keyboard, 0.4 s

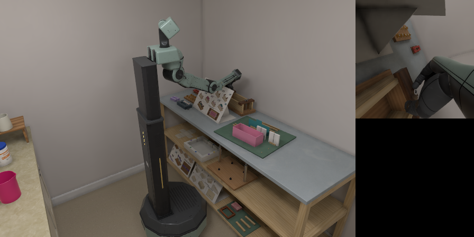R 437 941 2306, 30 89 33, -71 -3 71, 20, tips 19 27 149, 20 79 149, 8 52 89, -13 48 80. Base. Camera 1080, -2 47 88, 100 5 0

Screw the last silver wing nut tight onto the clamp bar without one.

> d3 w14 i3 q5 l3 z4 index 0 4 0
